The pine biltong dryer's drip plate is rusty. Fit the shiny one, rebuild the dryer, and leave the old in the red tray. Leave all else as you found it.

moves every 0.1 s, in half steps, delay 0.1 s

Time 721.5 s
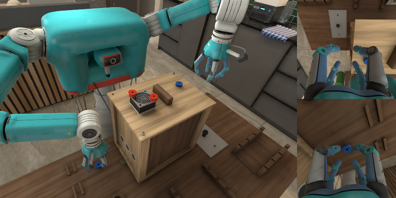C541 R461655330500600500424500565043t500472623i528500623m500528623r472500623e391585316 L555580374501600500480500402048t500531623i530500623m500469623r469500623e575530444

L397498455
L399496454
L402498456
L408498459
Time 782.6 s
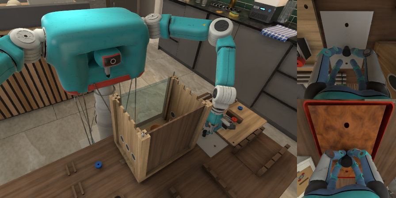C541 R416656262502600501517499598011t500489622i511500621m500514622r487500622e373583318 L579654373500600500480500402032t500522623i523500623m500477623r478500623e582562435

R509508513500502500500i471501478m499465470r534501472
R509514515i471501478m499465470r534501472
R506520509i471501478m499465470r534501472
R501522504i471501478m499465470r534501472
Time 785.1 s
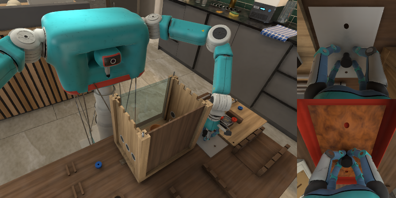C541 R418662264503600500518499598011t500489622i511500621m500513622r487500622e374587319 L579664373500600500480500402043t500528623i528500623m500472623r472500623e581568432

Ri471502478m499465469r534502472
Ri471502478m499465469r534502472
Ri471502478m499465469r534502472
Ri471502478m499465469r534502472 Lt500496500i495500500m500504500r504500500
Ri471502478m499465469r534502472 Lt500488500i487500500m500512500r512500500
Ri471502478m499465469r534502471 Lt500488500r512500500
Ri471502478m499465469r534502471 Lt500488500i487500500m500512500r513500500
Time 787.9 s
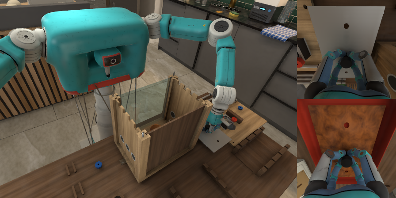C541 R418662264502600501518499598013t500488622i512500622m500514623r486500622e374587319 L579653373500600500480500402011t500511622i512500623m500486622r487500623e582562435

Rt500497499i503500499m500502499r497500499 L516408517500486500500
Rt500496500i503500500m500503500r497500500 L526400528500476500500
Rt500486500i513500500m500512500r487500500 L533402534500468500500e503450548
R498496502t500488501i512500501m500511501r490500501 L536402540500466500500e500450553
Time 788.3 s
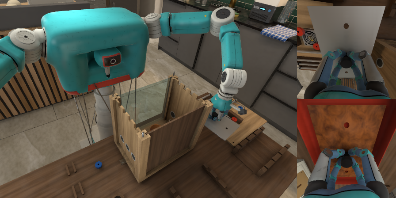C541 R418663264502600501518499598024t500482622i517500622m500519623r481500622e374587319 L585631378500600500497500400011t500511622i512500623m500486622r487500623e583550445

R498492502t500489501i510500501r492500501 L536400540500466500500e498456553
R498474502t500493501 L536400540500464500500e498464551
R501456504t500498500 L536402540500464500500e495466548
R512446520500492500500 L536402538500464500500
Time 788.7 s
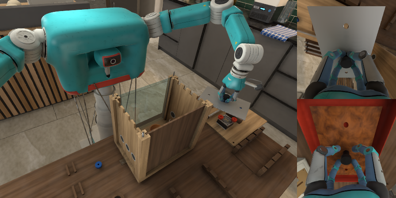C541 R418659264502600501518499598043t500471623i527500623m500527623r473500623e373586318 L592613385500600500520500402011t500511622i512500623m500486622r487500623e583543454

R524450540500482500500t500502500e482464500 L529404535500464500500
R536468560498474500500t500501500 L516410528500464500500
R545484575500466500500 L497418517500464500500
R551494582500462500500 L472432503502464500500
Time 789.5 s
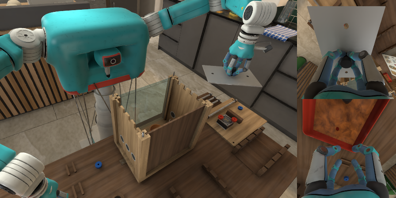C541 R438651294501600500471500596042t500472623i527500623m500528623r473500623e370579318 L582584387500600500570500429011t500511622i512500623m500486622r487500623e578531460

R551494582500462500500 L400494456500474500500e479474453
R551496582500462500500 L400496456500474502500e478478449
R551494582500462500500 L400496456500474502500e475478444
R551494582500464500500 L400494456500474500500e468476441
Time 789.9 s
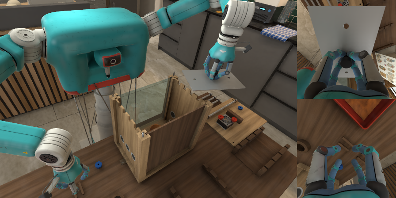C541 R449650312501600500445501584042t500472623i527500623m500528623r473500623e378580317 L560584377500600500583500444011t500511622i512500623m500486622r487500623e573525448

R549498582500464500500 L400494456498474500500e464476440
R545512575500466500500 L400496456498474500500e460478439
R541524565500470502500 L400496456500474500500e453480436
R524536540500482502500 L400500456500476502500e449484435
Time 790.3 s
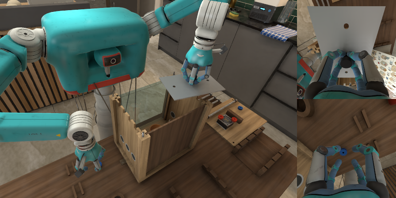C541 R458652326500600500428501569042t500472623i527500623m500528623r473500623e386582316 L541584368501600500591499459011t500511622i512500623m500486622r487500623e567521438

R509536515 L402508458500476502500
R499522504 L413532462500478500500
R498506502500500498500 L429558469500482500500
L456582482498488500500
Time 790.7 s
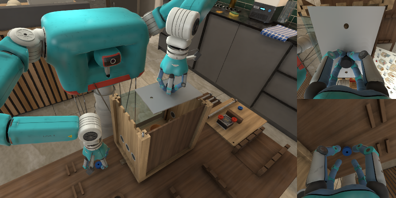C541 R460658330500600500424500565042t500472623i527500623m500528623r473500623e391587317 L521589359501600500597499475011t500511622i512500623m500486622r487500623e555519424

L478598492498494500500
L494604499
L498600500
L498588502
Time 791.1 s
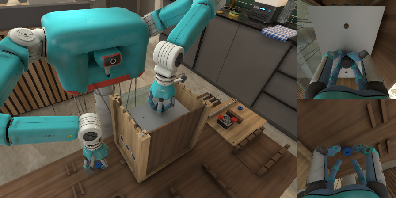C541 R461658330500600500424500565042t500472623i527500623m500528623r473500623e391587317 L517612357501600500598499479011t500511622i512500623m500486622r487500623e552527414

L498574502
L500550502
L500530502
L498512502
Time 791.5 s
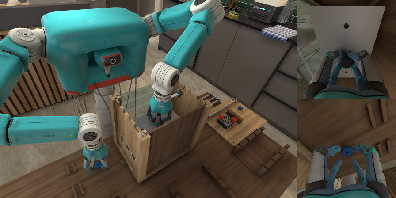C541 R461658330500600500424500565042t500472623i527500623m500528623r473500623e391587317 L517628357500600500598500479011t500511622i512500623m500486622r487500623e552536408

L498500502
hold
L498494500500498500500
Li466499472m500534471r535499470
hold
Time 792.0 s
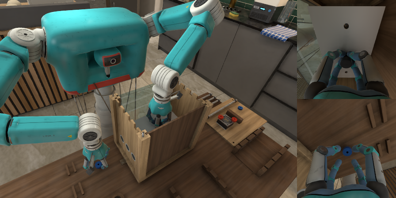C541 R461658330500600500424500565042t500472623i527500623m500528623r473500623e391587317 L517628357500600500598500480011t500511622i512500623m500486622r487500623e552536408

hold
L501500504
L503506504500502502500
L501510504
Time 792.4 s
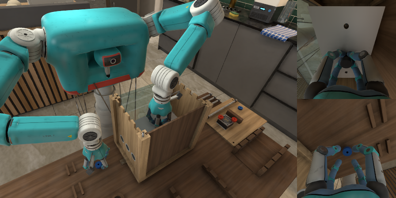C541 R461658330500600500424500565042t500472623i527500623m500528623r473500623e391587317 L517629358500600500598500479011t500511622i512500623m500486622r487500623e553537408

L500510502
hold
L498498502
hold
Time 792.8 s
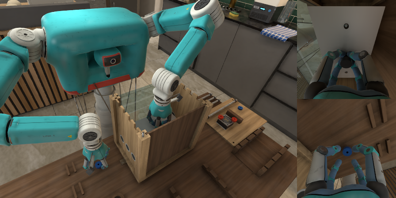C541 R461658330500600500424500565042t500472623i527500623m500528623r473500623e391587317 L517631358499600500598501479011t500511622i512500623m500486622r487500623e553538408

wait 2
L498506502
L498516502
L500512500
hold
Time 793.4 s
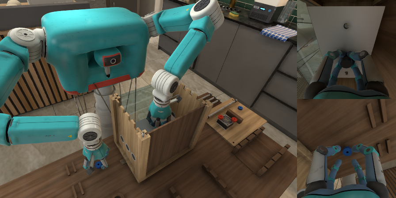C541 R461658330500600500424500565042t500472623i527500623m500528623r473500623e391587317 L517633358499600500598501479011t500511622i512500623m500486622r487500622e553539407

Lt500478484i466499472r535499471
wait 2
L500500500t500488493i481499488m500520488r520499488
L500498500t500499500i499500500m500501500r501500500
Lt500501500i501500500m500499500r499500500
Lt500502500i502500500m500498500r498500500
Lt500503499i503500499m500497499r497500499
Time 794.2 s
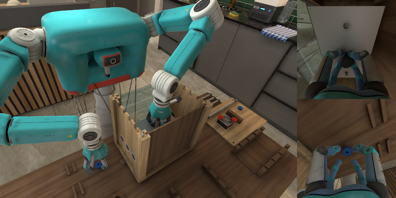C541 R461658330500600500424500565042t500472623i527500623m500528623r473500623e391587317 L517633358499600500598501479016t500513622i514500623m500484623r485500623e553539407

Lt500508500i508500500m500493500r493500500
Lt500508501i509500500m500492500r493500500
L500492502i507500500m500496500
L498474502i505500500m500499500
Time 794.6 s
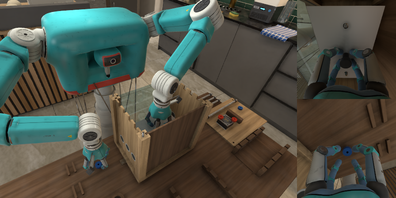C541 R461658330500600500424500565042t500472623i527500623m500528623r473500623e391587317 L517633358499600500598501479029t500521623i521500623m500478623r479500623e553539407

L498450502i502500500
L498422502t500501500i500500501
L498400502i499500500
L500390502i499500500e496448533
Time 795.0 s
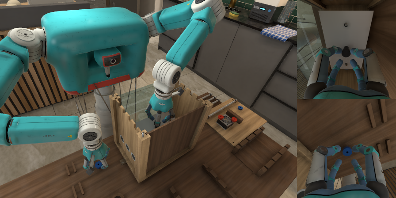C541 R461658330500600500424500565042t500472623i527500623m500528623r473500623e391587317 L517618358499600500598500479031t500522623i523500623m500478623r478500623e554531412

L501388504m500500501e492448534
L503388506500502500500
L511394512500504500500
L530410531500512500500
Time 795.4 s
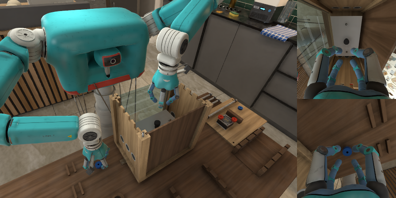C541 R461658330500600500424500565042t500472623i527500623m500528623r473500623e391587317 L518594359499600500598500478032t500522623i523500623m500478623r478500623e553521420

L554432549500522500500
L571462564500530498500
L579488570500532498500
L582500574500534500500
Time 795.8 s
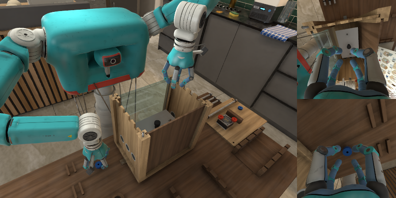C541 R461658330500600500424500565042t500472623i527500623m500528623r473500623e391587317 L531585369500600499592500461032t500522623i523500623m500478624r478500623e561519432

L582502574502534500500
L582502574502534498500e541520586
L579504572500534498500e536522589
L578510575500536498500e532530590
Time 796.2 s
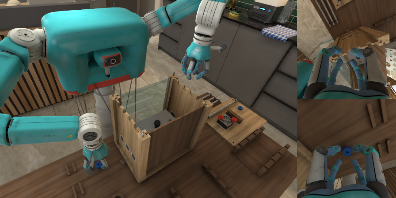C541 R461658330500600500424500565042t500472623i527500623m500528623r473500623e391587317 L551586387500600499577500437032t500522623i523500623m500478624r478500623e574525456

L578518575500536498500e527536586
L569528572502536500500e520538582
L562538569502538500500e515540575
L554552567500538498500e510540571
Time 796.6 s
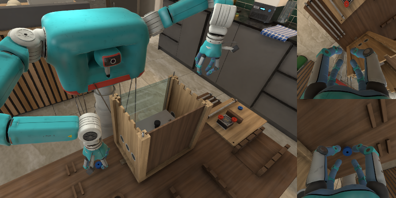C541 R461659330500600500424500565042t500472623i527500623m500528623r473500623e391588317 L567593402499600500557500418032t500522623i523500623m500478624r478500623e579533474

L547560562500538498500
L538572560500538500500
L531582555500538500500
L524588552500536498500
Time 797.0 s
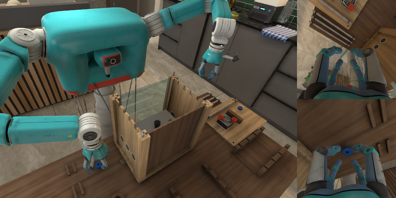C541 R461658330500600500424500565042t500472623i527500623m500528623r473500623e391587317 L575607414499600500534500406032t500523623i523500623m500478624r478500623e580539484

L518592550500536498500
L515594548500536498500
L515594548500534500500
L515594548500534500500
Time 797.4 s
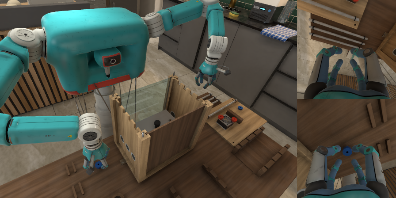C541 R461658330500600500424500565042t500472623i527500623m500528623r473500623e391587317 L579630426500600500504500400031t500523623i523500623m500478624r478500623e580547493

L515594546500534498500
L514590538500530498500
L510586531500524500500
L506568519500514500500
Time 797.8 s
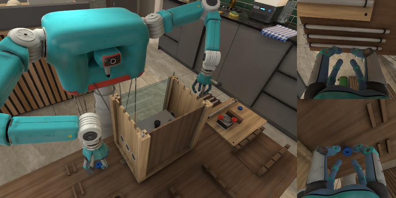C541 R461658330500600500424500565042t500472623i527500623m500528623r473500623e391587317 L582651434500600500482500402031t500523623i523500623m500478624r478500623e582551491

L502546508
L500522502
hold
hold
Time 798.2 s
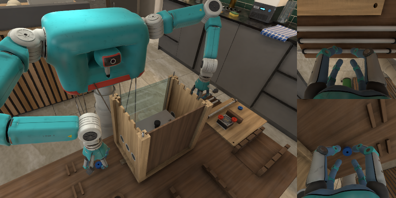C541 R461658330500600500424500565042t500472623i527500623m500528623r473500623e391587317 L583657435500600500479500402031t500523623i523500623m500478624r478500623e584553488

hold
L498498500
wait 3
L498512502
L498528502
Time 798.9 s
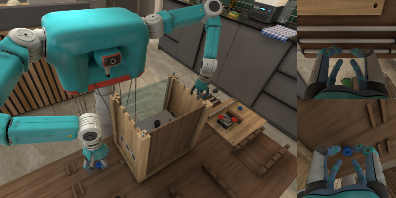C541 R461658330500600500424500565042t500472623i527500623m500528623r473500623e391587317 L582657435500600500480500402031t500523623i523500623m500478624r478500623e584554488

L500532500
L498528500
L498516500500500500500
hold
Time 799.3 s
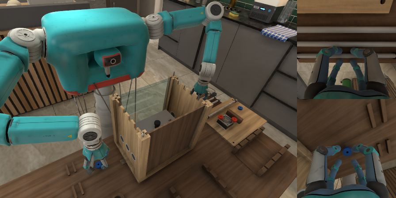C541 R461658330500600500424500565042t500472623i527500623m500528623r473500623e391587317 L582664435500600500480500402031t500523623i523500623m500478624r478500623e585556484

hold
hold
Lt500495500i495500500m500506500r504500500
hold
Lt500495500i495500500m500506499r504500500
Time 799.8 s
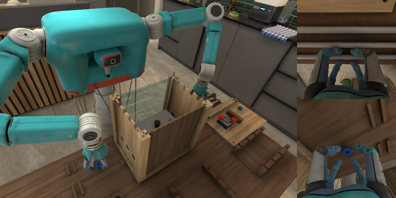C541 R461658330500600500424500565042t500472623i527500623m500528623r473500623e391587317 L582665435500600500480500402030t500522623i522500623m500479624r478500623e586557484

Lt500495500i495500500m500505499r505500500
Li495500500r505500500
Lt500497498i494500497m500506497r505500497
L498498502t500491495i486500492m500515492r513500493
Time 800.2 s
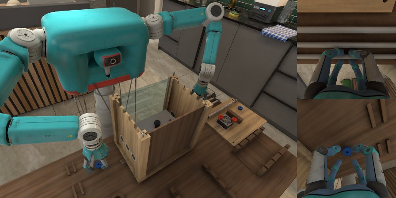C541 R461658330500600500424500565042t500472623i527500623m500528623r473500623e391587317 L582665435500600500480500402019t500516624i516500624m500484623r484500623e586557484

Lt500486491i479500487m500523486r520500488
L498490502t500486492r519500489
L500474500m500521487r517500490
L500466500
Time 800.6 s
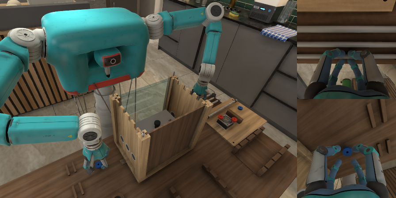C541 R461658330500600500424500565042t500472623i527500623m500528623r473500623e391587317 L582664435500600500480500402012t500513621i513500621m500488621r487500621e585556485

L498464500
L498474502i481500488
L500486502
hold
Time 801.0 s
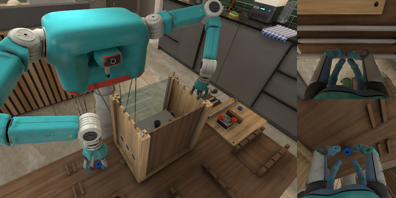C541 R461658330500600500424500565042t500472623i527500623m500528623r473500623e391587317 L582658435500600500480500402012t500513621i513500621m500488621r487500621e584554488

hold
hold
hold
L498474500
L498448500
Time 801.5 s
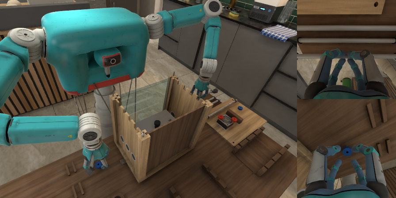C541 R461658330500600500424500565042t500472623i527500623m500528623r473500623e391587317 L582657435500600500480500402012t500513621i513500621m500488621r487500621e583553489

L500420502
L501402504
L498392502
L498388502
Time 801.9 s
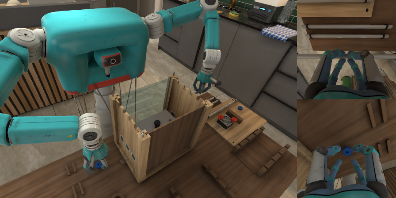C541 R461658330500600500424500565042t500472623i527500623m500528623r473500623e391587317 L582639435500600500480500402012t500513621i513500621m500488621r487500621e578549500

L498388502
L498390500
L498388498
L495390497
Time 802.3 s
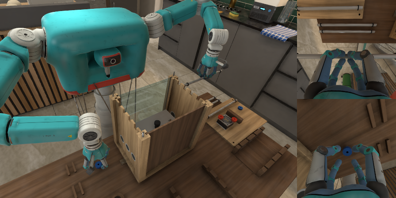C541 R461658330500600500424500565042t500472623i527500623m500528623r473500623e391587317 L582618435500600499480499402012t500513621i513500621m500488621r487500621e574548506

L483394487
L469400476
L453418456
L438438443
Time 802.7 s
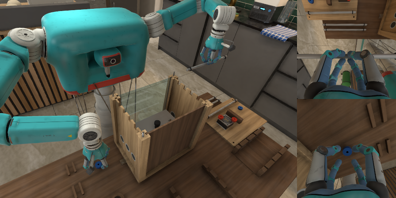C541 R461658330500600500424500565042t500472623i527500623m500528623r473500623e391587317 L578593431500600499480500402012t500513621i513500621m500488621r487500621e575545502

L428460433e522462424
L421480428
L418490426
L418496426
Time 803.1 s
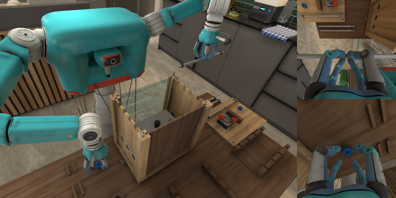C541 R461658330500600500424500565042t500472623i527500623m500528623r473500623e391587317 L564586418501600500480500402012t500513621i513500621m500488621r487500621e578538489

L418496426
L418496426e490462398
L418496426e482462396
L419496428e475470395
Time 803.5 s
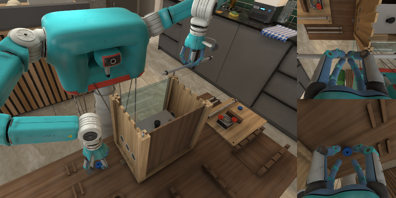C541 R461658330500600500424500565042t500472623i527500623m500528623r473500623e391587317 L546586402501600501480501402012t500513621i513500621m500488621r487500621e578530467

L419498428500502502500e468476396
L418498426e460480398
L418496426t500489494m501520487e452484401
L419496428m501520487e447488406
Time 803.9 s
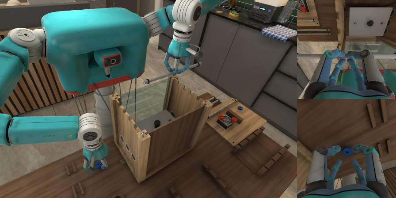C541 R461658330500600500424500565042t500472623i527500623m500528623r473500623e391587317 L526586384500600501479501402012t500513621i513500621m500488621r487500621e568524438

L421500432m501520487e444494413
L429508438m501520487e446500423
L456526462m501520487
L483542485m501520487
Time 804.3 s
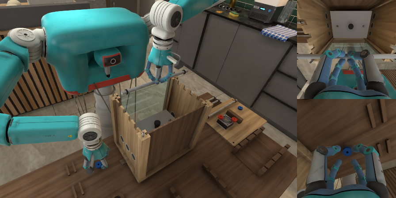C541 R461658330500600500424500565042t500472623i527500623m500528623r473500623e391587317 L511587371501600501479501402012t500513621i513500621m500488621r487500621e559523424

L498542498m501520487
L500534502m502520487
L498526502m502520487
L498522502m502520487
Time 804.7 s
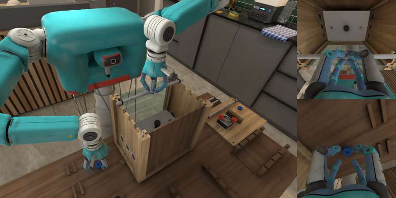C541 R461658330500600500424500565042t500472623i527500623m500528623r473500623e391587317 L509597368501600501479501402012t500513621i513500621m500488621r487500621e558527419

L500512502m502520487
Lm502520487
L500498502m502520487
Lm502520487
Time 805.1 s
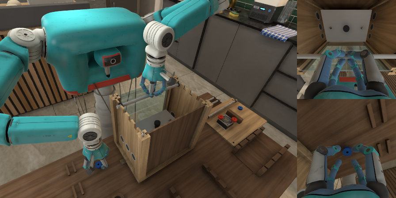C541 R461658330500600500424500565042t500472623i527500623m500528623r473500623e391587317 L509600369500600501479501402012t500513621i513500621m500488621r487500621e558528419

Lm502520487
Lm502520487
Lm502520487
Lm502520487
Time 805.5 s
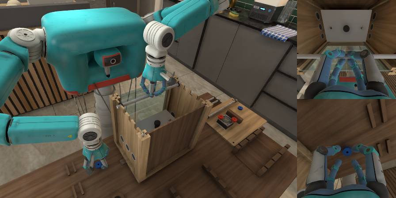C541 R461658330500600500424500565042t500472623i527500623m500528623r473500623e391587317 L509600369500600501479501402012t500513621i513500621m500488621r487500621e558528419

Lt500492496i485500492m502516491r513500493
Lt500497499i495500498m501506498r504500498
Lt500501500i501500500m500499500r499500500
Lt500502500i502500500m500498500r498500500
